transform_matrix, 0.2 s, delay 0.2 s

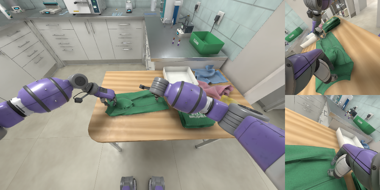R 527 -100 827, -3 1 -100, 90 -43 -3, 6, tips 16 32 124, 15 62 126, 7 43 74, -10 40 66. L 476 193 823, -1 3 -100, -21 98 4, 7, tips 15 -31 124, 15 -62 125, 7 -44 74, -10 -40 66. Base. Head 0 52. Camera 157 0 1319, 62 0 -78, 0 -100 0
right matrix: 0.432 0.901 -0.030 0.527 0.902 -0.432 0.012 -0.100 -0.002 -0.032 -0.999 0.827; gripper: 0.006; thumb: 0.016 0.032 0.124; index: 0.015 0.062 0.126; middle: 0.007 0.043 0.074; ring: -0.010 0.040 0.066
left matrix: -0.978 -0.206 -0.012 0.476 -0.206 0.978 0.035 0.193 0.005 0.037 -0.999 0.823; gripper: 0.007; thumb: 0.015 -0.031 0.124; index: 0.015 -0.062 0.125; middle: 0.007 -0.044 0.074; ring: -0.010 -0.040 0.066
base: 0.000 0.000 0.000
head: -0.002 0.902

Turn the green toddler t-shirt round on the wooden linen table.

right matrix: 0.432 0.901 -0.029 0.527 0.902 -0.432 0.012 -0.100 -0.002 -0.032 -0.999 0.824; thumb: 0.015 0.032 0.124; middle: 0.006 0.044 0.074; ring: -0.010 0.041 0.066
left matrix: -0.978 -0.206 -0.012 0.476 -0.207 0.978 0.035 0.194 0.004 0.037 -0.999 0.821; thumb: 0.015 -0.030 0.124; middle: 0.007 -0.044 0.073
